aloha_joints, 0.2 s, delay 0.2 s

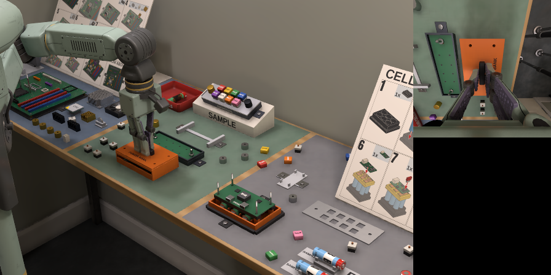R joints -34 96 78 130 78 95 12, 534 -187 58, 0 0 -100, -94 33 0, 11. Torso joints 563. Base. Camera -648 -953 856, 78 40 -49, 43 -90 -5
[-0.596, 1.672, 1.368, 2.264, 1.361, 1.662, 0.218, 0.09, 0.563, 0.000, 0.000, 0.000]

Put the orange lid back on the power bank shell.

[-0.492, 1.741, 1.298, 2.196, 1.270, 1.691, 0.161, 0.00, 0.563, 0.000, 0.000, 0.000]
